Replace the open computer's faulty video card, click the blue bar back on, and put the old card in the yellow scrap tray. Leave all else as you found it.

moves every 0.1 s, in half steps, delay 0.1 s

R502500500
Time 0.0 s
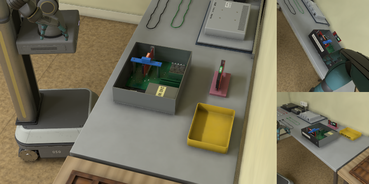C543 R411746591500600500600500503081t513490603i518589604m503590605e373693664

B501498499
B505491495
B509482490
B514473486
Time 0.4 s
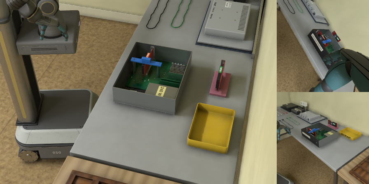C543 R411746589500600499600500502081t513490603i518589604m503590605e373693662

B518465482
B522458477
B525451473
B528445471
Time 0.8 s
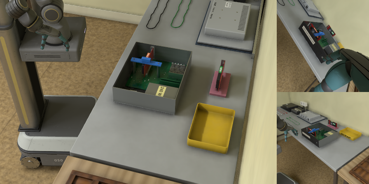C543 R415746571500600500600500496081t513490603i518589604m503590605e380693649

B529441469
B531439467
B531438466
B531437466
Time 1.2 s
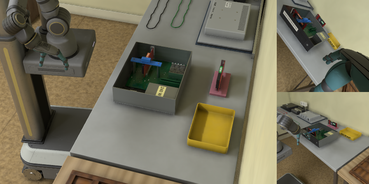C543 R418746543500600500599500487081t513490603i518589604m503590605e390693624

B531438467
B530441469
B528446471
B525451474
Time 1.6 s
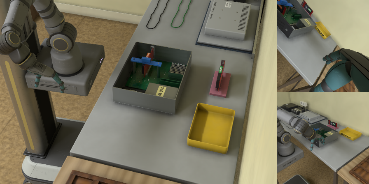C543 R418746513500600500597500477081t513490603i518589604m503590605e399693597

B522457477
B518464481
B514473485
B510482490
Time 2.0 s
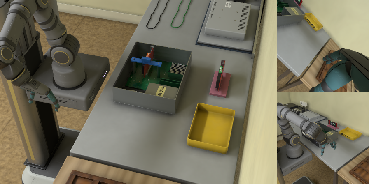C543 R417747493500600500596500471081t513490603i518589604m503590605e403693577

B505490495
hold
hold
hold
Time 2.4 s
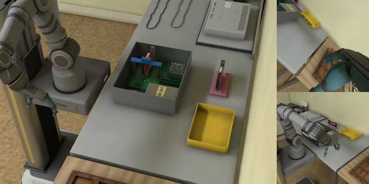C543 R416746490500600500595500470081t513490603i518589604m503590605e404693571

hold
R504500501
R511500508500496500500t500506501i500494501m500494500
R522500521500490500500t500511501i500489501m500488500
R542502542500482500500t500511501i500488501m500488500
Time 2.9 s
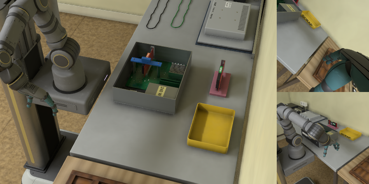C543 R417746490500600500595500470081t513491604i518588605m503589605e404693572

R562504564500472500500t500512500i500489500m500488500
R578506584500464500500t500511500i500489500m500488500
R590504597500458500500t500501500i500501500m500499500
R595504602500456500500t501514499i500492499m500495499
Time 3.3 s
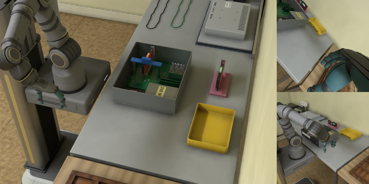C543 R427747501500600500599500486052t513507605i518571606m503571605e402694581

R599504605500456500500t500502500i500498500m500498500e473516551
R599506605502456500500t500504500m500495500e490510545
R599506605502456500500t500508499i500494500m500496500e508504540
R599506605502454500500t502528493i500481496m500491498e513502535
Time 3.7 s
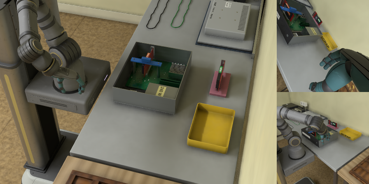C543 R440748516500600499600500507045t513511605i518569606m503569605e399696587

R599506605502454500500t500506499i500495499m500497499e512502529
R599508605502454498500t499492501i500505501m500501501e510502522
R599508605502454498500e507502514
R599508605502456498500i500506501e504500503
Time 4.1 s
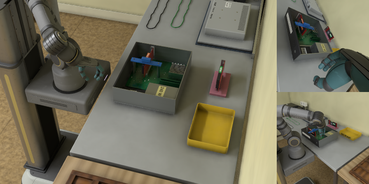C543 R458749535499600499594501535033t513519604i518563605m503565605e401696593

R598506607502456498500m500501500
R598506607502456498500
R598506607502454498500
R599506605502454498500
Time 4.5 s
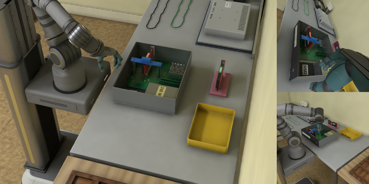C543 R471750550499600499584501554041t512513605i518567606m503567605e401696592

R599504605502454498500
R600504605502454498500
R600504605502456498500
R600506605502456498500
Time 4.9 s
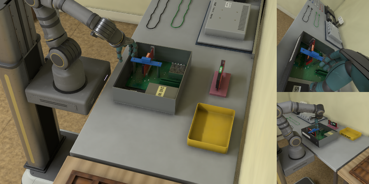C543 R489751569499600499565501576042t512512605i518567606m503567605e409692583

R599510605500458498500
R590524597500456498500
R578536584502456498500
R555542559502462498500
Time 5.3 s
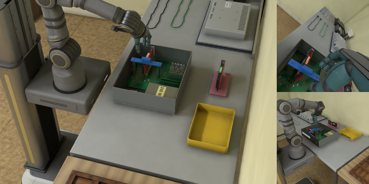C543 R502753583499600499548501588042t512512605i518567606m503567605e419690579

R534540534502470498500
R515528515
hold
hold
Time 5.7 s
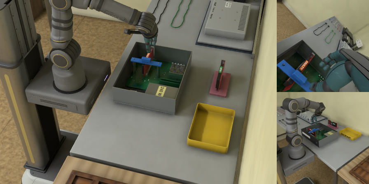C543 R509759591499600500531500595042t512512605i518567606m503567605e430690576

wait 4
R501498496
hold
hold
hold
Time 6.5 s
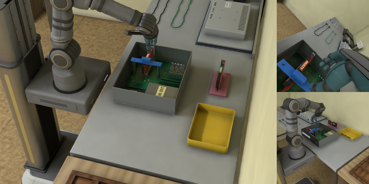C543 R510760591500600500530500595042t512512605i518567606m503567605e431690576

hold
R496510499t500506500i500495500m500495500
R490520500
R481540502500498500500i500494500m500495500
R476554505t500505500i500494500m500495500
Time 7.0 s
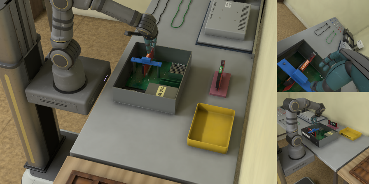C543 R509761591500600500530500595035t512516605i518563606m503563605e431690576

R481564504t500504500i500494500m500495500
R487564503t500504500i500493500m500495500
R494556501t500505500i500493500m500495500
R496542499t500505500i500493500m500495500
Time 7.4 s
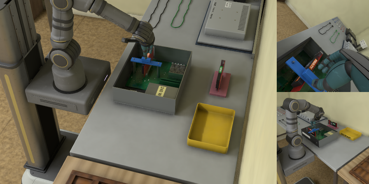C543 R506772592500600500529500596022t512521605i518555606m504557605e432691575

R498526498t500505500i500493500m500495500
Rt500505500i500493500m500495500
Rt500505500i500498499m500495500
Rt500501500m500495500
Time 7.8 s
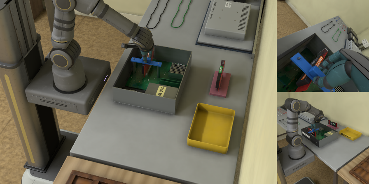C543 R505776592500600500529500596012t513526605i518550607m504551606e434691575

Rt500503499i500494498m500499499
Rt502519493i499483494m500494497
Rt505535482i498473487m501489493
Rt507543471i496467480m501484491
